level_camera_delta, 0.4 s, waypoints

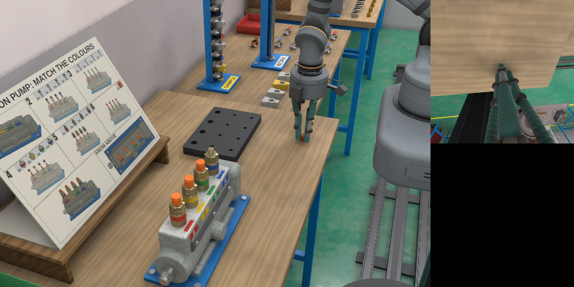R 231 734 1127, 0 100 0, -32 0 95, 17. Base. Camera 1512, -2 56 83, 100 3 0

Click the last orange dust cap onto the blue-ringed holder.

R434403417500500500493
